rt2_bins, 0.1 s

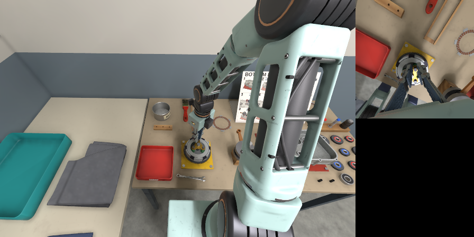R 401 50 121, 0 1 -100, 70 -71 0, 16. Base. Camera -4 137 753, 63 1 -77, 2 -100 0

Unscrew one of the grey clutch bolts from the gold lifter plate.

0 128 127 128 128 127 84 225 128 128 128
